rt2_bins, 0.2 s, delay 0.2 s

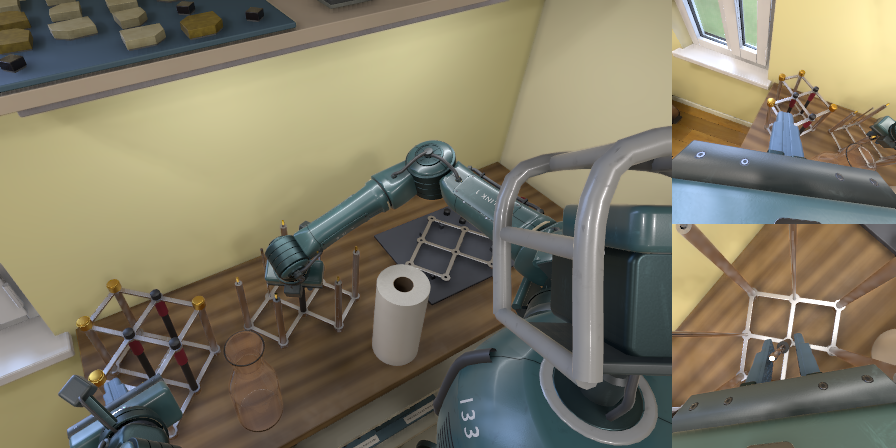R 535 -206 107, 19 -39 -90, -90 -44 0, 29. L 537 205 317, 82 -30 -49, -34 -94 1, 0. Base. Camera 123 308 906, 38 -62 -69, -85 -52 -1

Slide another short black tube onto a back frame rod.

0 128 127 165 128 128 128 188 128 128 128 128 128 128 255 128 128 128
